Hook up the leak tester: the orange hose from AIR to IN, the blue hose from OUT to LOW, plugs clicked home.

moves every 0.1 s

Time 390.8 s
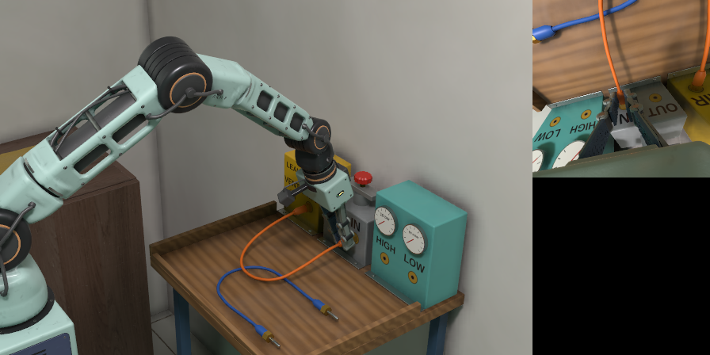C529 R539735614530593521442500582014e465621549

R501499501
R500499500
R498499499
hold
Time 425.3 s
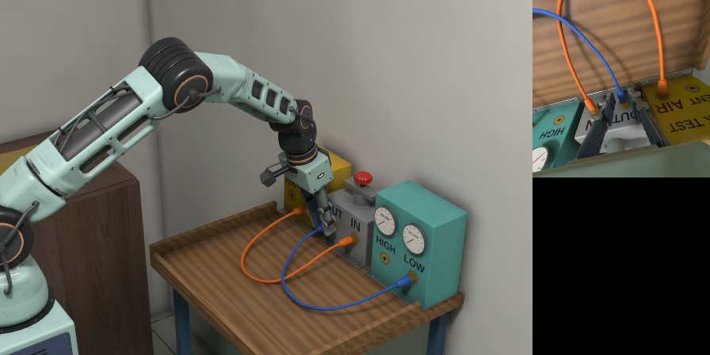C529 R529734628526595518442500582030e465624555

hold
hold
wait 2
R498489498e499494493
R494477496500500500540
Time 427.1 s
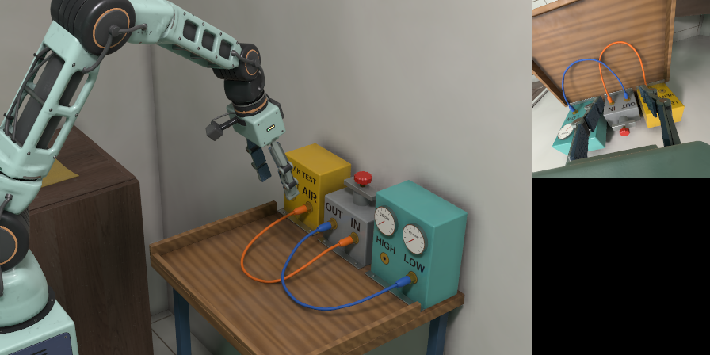C529 R504700611526595518442500582080e439593535

hold
R500500500
hold
hold
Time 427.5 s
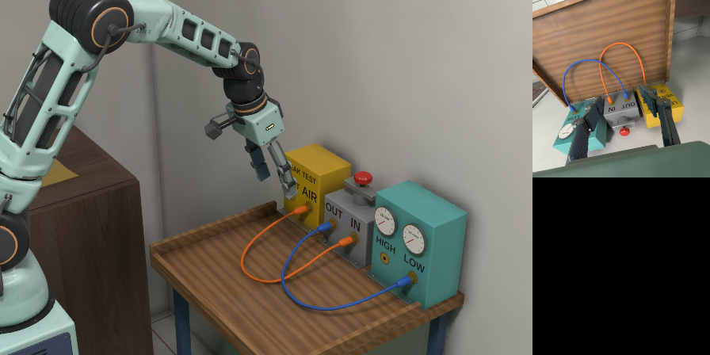C529 R504699611526595518442500582080e438593535

hold
hold
hold
hold
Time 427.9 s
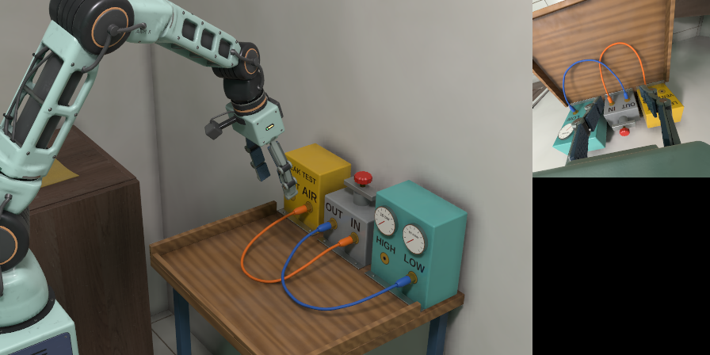C529 R504699611526595518442500582080e438593535

done
